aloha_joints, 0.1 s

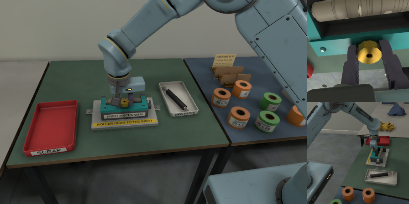R joints -49 46 -2 89 -12 52 27, 449 421 74, 0 0 -100, 8 -100 0, 28. Torso joints 504. Camera -63 432 510, 75 -18 -64, -18 -98 7
[-0.848, 0.803, -0.037, 1.561, -0.204, 0.906, 0.475, 0.39, 0.504]

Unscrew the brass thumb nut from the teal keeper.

[-0.763, 0.796, 0.103, 1.582, -0.341, 0.904, 0.064, 0.25, 0.504]
